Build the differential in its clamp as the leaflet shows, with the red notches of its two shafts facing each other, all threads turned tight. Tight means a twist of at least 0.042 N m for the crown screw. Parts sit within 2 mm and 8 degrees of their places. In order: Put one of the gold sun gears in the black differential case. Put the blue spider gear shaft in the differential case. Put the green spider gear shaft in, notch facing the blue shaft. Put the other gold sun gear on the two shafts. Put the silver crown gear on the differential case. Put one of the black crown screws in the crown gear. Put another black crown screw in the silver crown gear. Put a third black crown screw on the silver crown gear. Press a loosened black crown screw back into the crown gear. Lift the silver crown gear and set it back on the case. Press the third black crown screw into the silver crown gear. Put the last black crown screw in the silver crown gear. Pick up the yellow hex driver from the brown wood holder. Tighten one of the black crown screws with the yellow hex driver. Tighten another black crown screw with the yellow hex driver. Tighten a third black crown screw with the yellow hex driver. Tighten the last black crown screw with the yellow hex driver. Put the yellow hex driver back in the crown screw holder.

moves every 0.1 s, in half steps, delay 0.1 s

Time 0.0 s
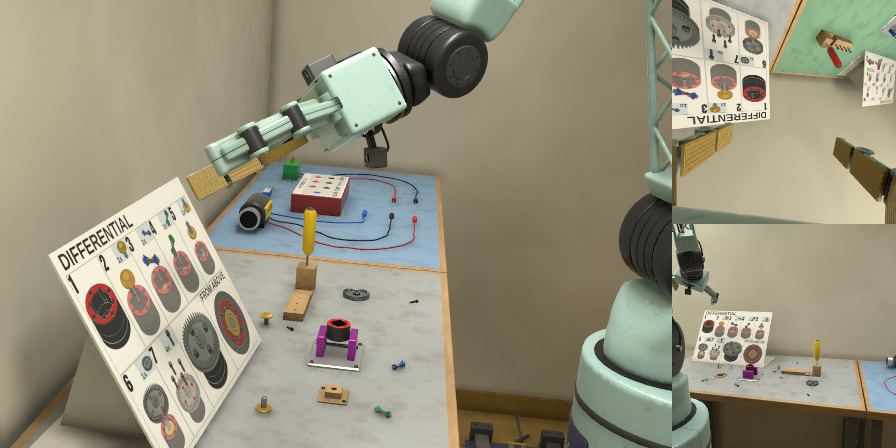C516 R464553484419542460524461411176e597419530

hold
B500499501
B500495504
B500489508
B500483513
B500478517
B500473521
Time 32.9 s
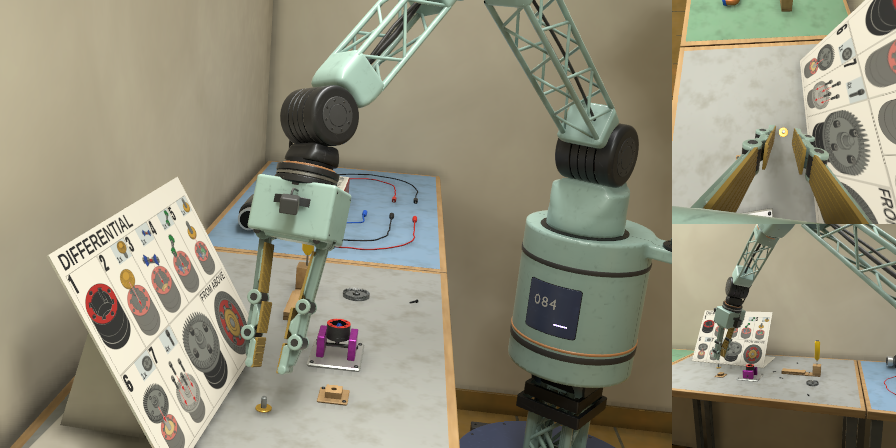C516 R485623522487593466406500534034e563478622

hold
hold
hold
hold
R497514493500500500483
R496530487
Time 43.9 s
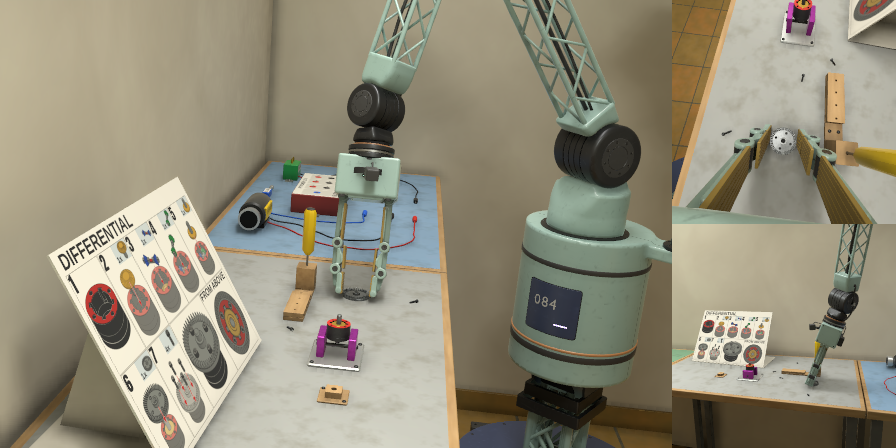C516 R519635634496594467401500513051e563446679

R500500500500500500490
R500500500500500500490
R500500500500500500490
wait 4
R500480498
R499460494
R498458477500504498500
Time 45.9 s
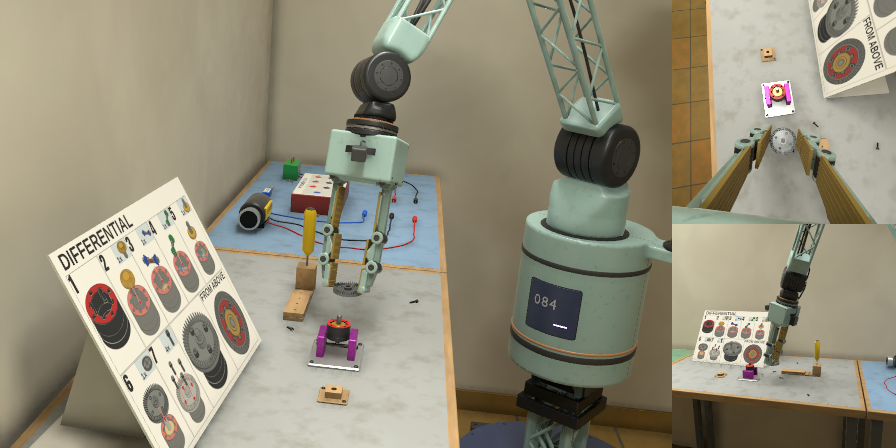C516 R512616589490596473408502540051e579444658

R486488400493524505500
R490492423493518505500
R494492448493512505500
R496492475
hold
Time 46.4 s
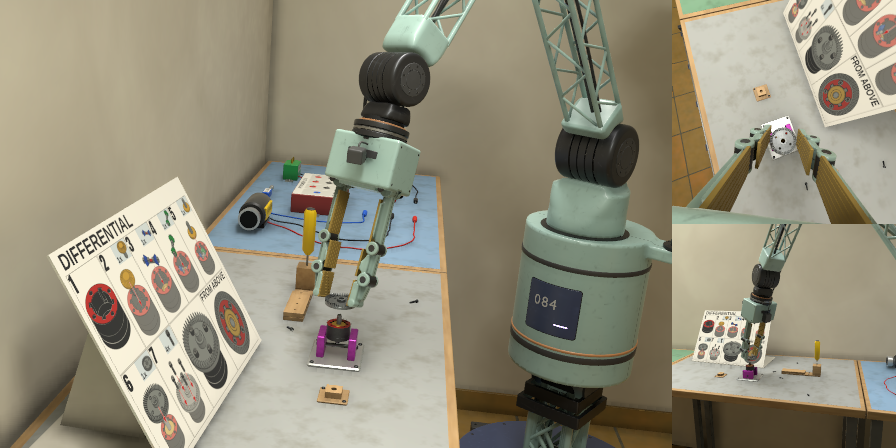C516 R509613565481595473417499556051e582448647

hold
hold
hold
hold
hold
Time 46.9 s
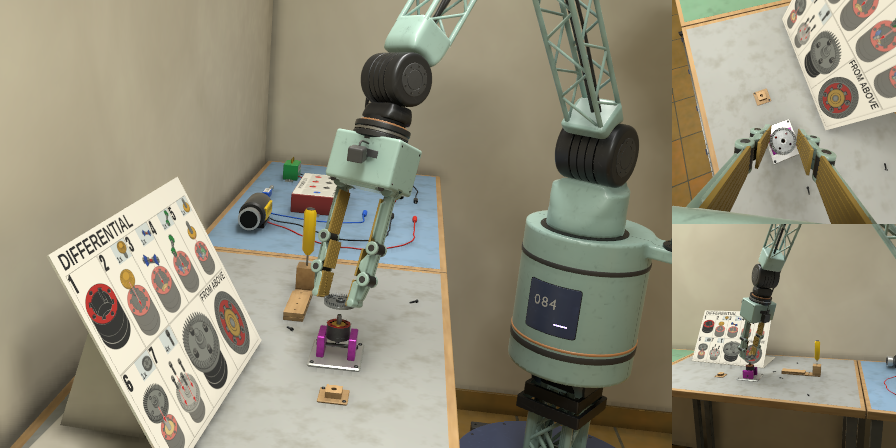C516 R509612565481594472418500557051e582448647

R500514500
R500528500502502500500
R500534500
R502528500500500500500
R500516502
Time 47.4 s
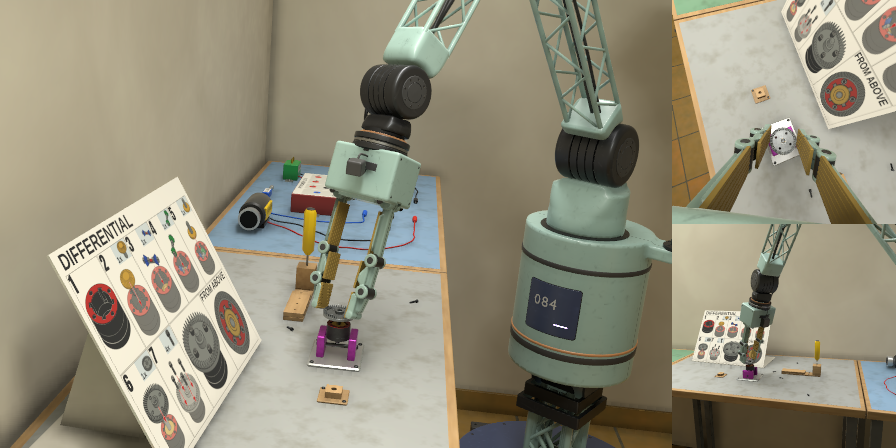C516 R509618564481594473418500557051e580450644

hold
hold
R500500500
hold
hold
hold
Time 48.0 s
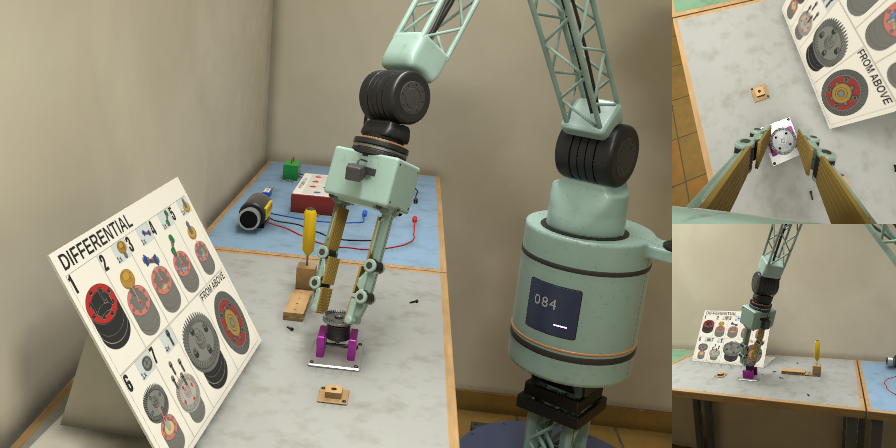C516 R509619565481594472418500557051e579451644

R500502500
R500504500
R500506500
R502506500
hold
hold
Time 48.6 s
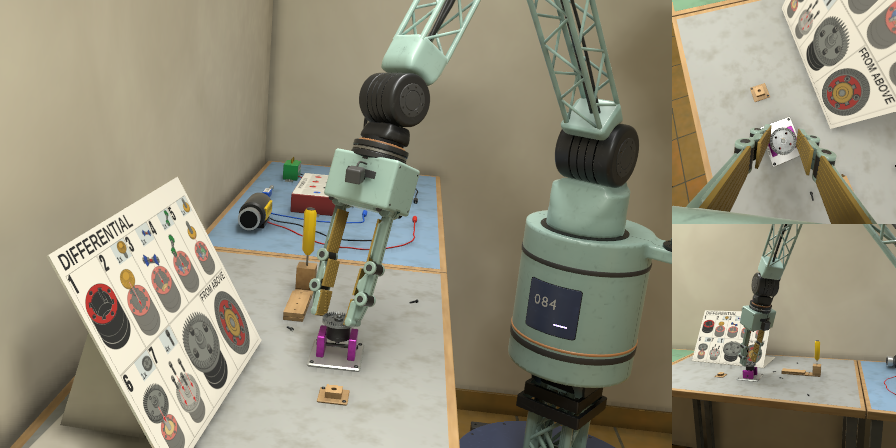C516 R509621565481594472418500557051e579451643

hold
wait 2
R500500500500500500510
R500500500500500500509
hold
hold
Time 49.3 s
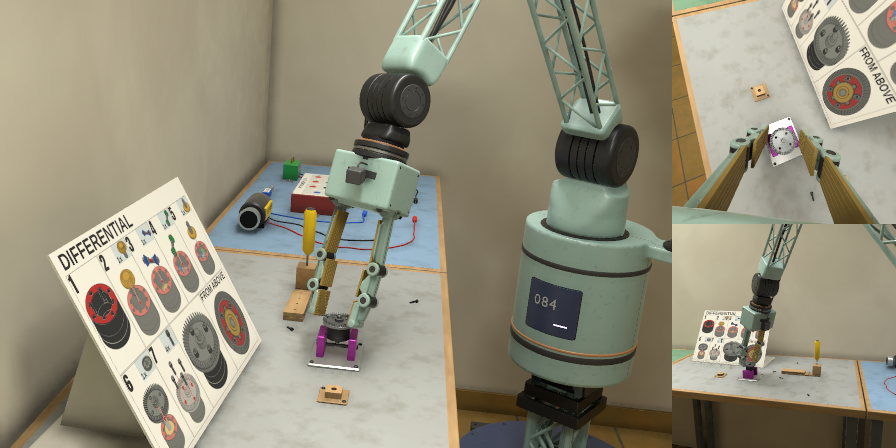C516 R509621565481594472418500557060e579451643

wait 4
R500480500500500500470
R500458500500502498500
R497452504501510496500
R493466507499520492500
R488486512498534486500
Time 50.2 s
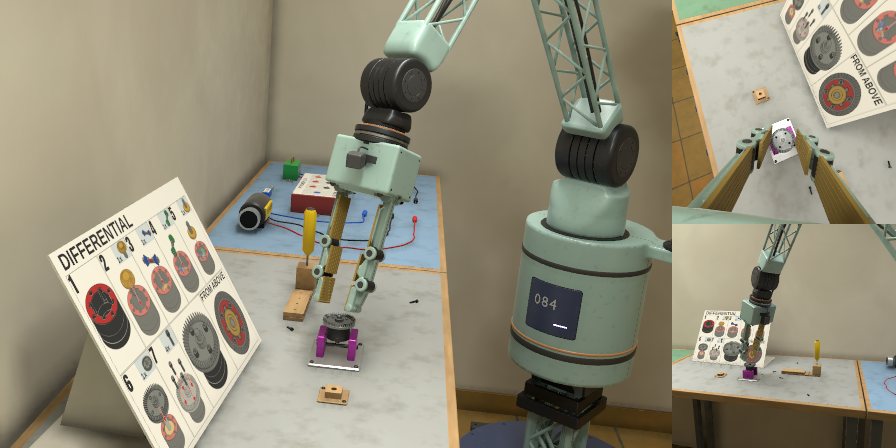C516 R509615565481594472419501558047e582448646

R483502517497550481500
R480512521500562478500
R480514525500566478500
R477514527501568480500
R477512527501570480500
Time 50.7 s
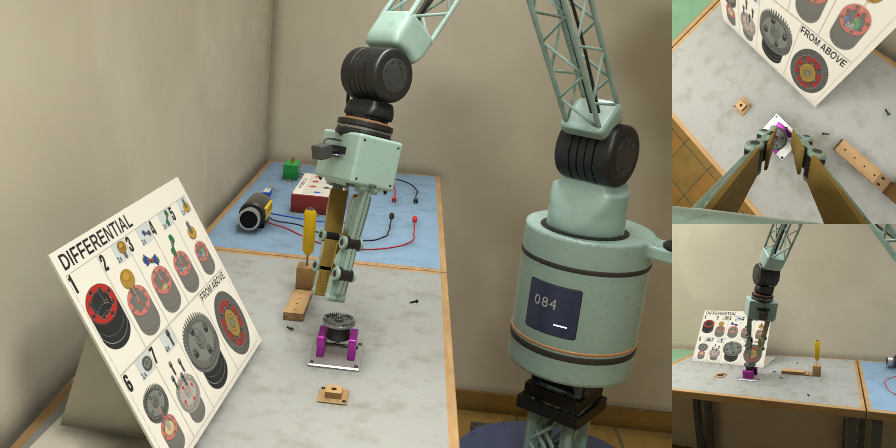C516 R505613569486597479452512587030e578450647

R480512525503570480500
R480512525505570483500
R478512525505570485500
R480512525506570487500
R480516525508570487500
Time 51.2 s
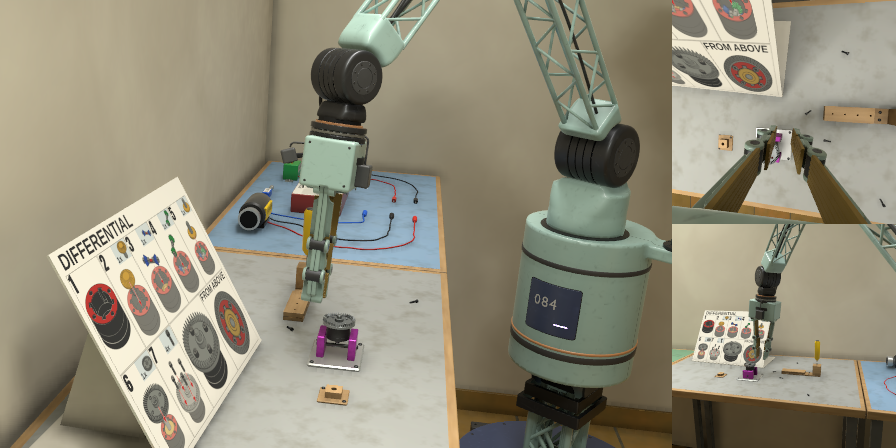C516 R498617577493599488526513596030e571455646

R480522525508570489500
R478530525508566491500
R483536519509558493500
R488528512507542497500
R494512509504524499500
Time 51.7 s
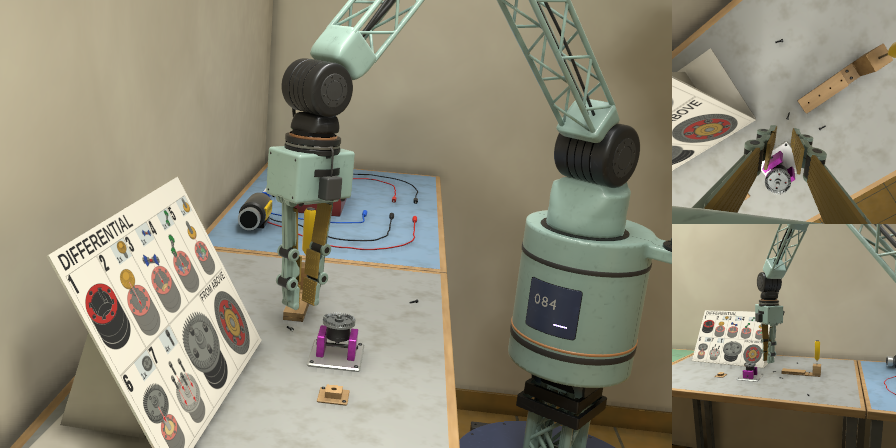C516 R493624584500600498578502562030e562462643

R497500506502510500500
hold
hold
hold
hold
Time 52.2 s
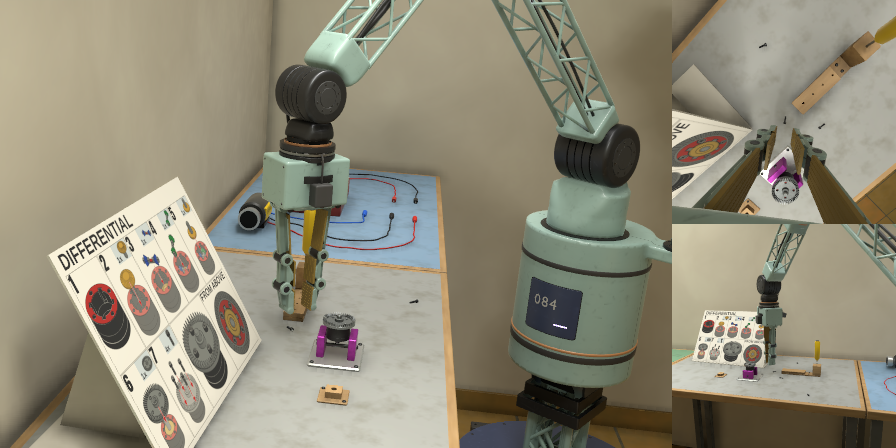C516 R492625585500600500585500553030e561464642

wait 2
R500516498500502500484
R500532498
R498548500
R500552500
R500540500
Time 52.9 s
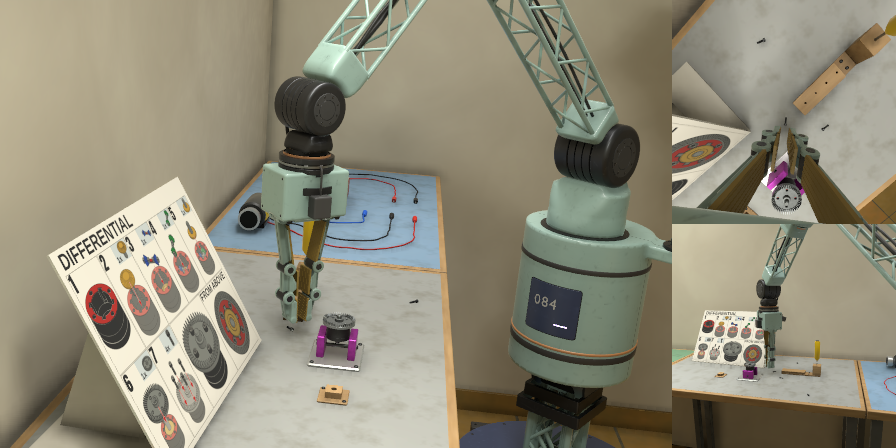C516 R492631585500600500585500552014e559467640

R500520500
hold
hold
R502500500
R500502500500500500486
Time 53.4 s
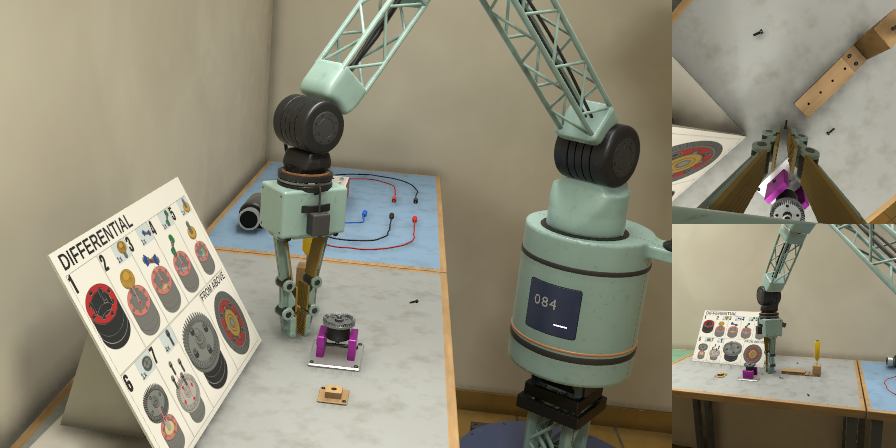C516 R492637585500600500585500552014e557470639

hold
hold
hold
hold
hold
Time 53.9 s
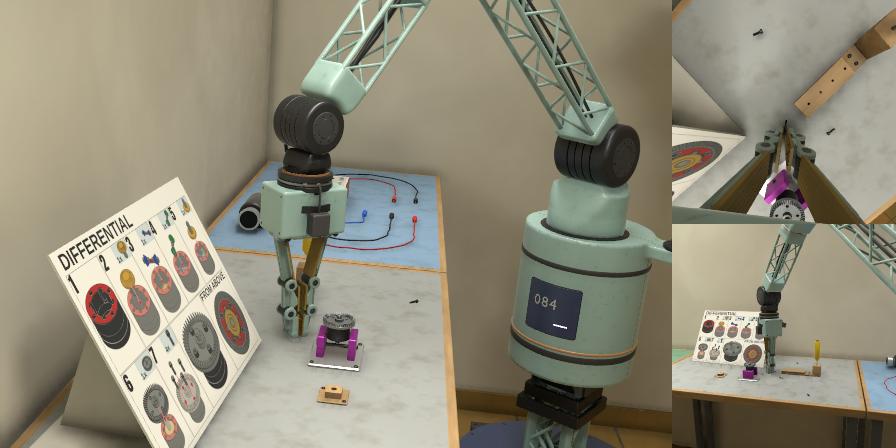C516 R492637585500600500585500552005e557470639

hold
hold
R500478500
R502456500
R504448499504492503500
R503458496508480503500
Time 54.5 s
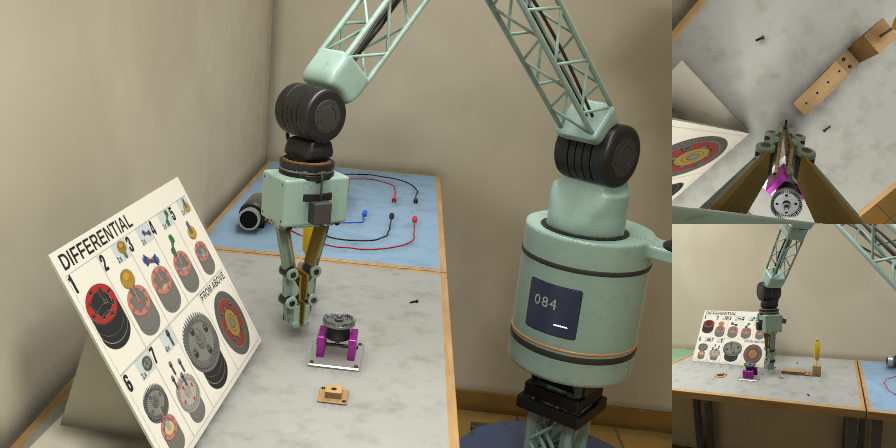C516 R492631585500600500585500553005e559467640

R505472493513462504500
R509484493519446505500
R511490492523438506500
R512488490527432508500
R512488490529430507500
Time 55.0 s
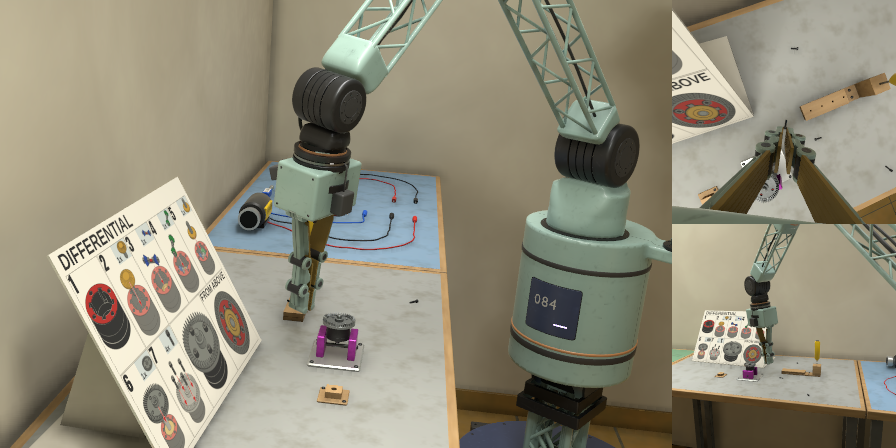C516 R494625583493599513553493584005e565465636

R512488488531432507500
R512488490534434505500
R512488490536434504500
R512488490536434504500
R512488488538434502500
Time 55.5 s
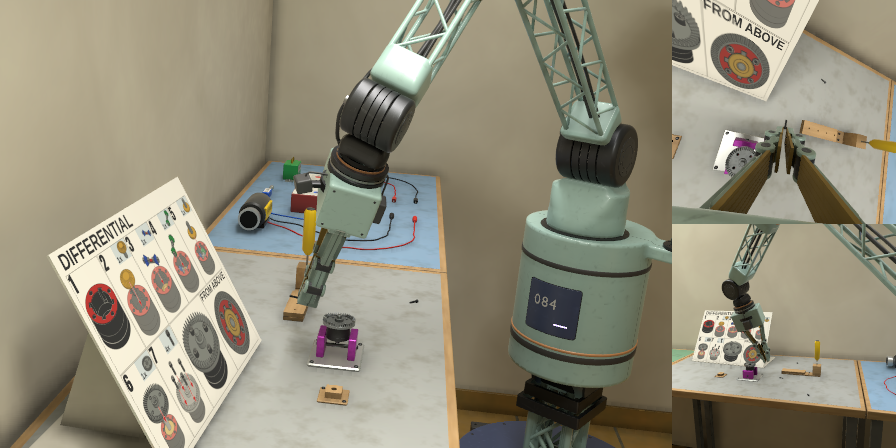C516 R497621580475592531493467594005e575466625

R512486488540436502500
R512488490542438501500
R514488490544440501500
R512486490546440501500
R512486490548442502500
